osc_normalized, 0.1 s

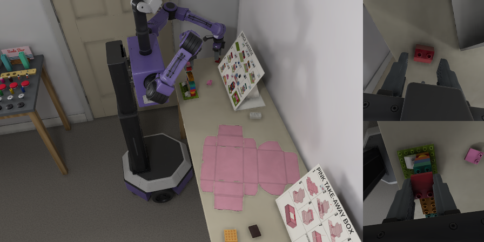R 298 112 149, 0 0 -100, 100 -1 0, 31. L 539 304 46, 0 0 -100, -52 -85 0, 47. Base. Camera 2 -1501 1479, 9 66 -74, 98 -20 -5

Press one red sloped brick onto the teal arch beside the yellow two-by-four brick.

[0.000, 0.000, 0.000, 0.000, 0.000, 0.000, 1.00, 0.000, 0.000, 0.000, 0.000, 0.000, 0.000, -0.01, 0.000, 0.000, 0.000]
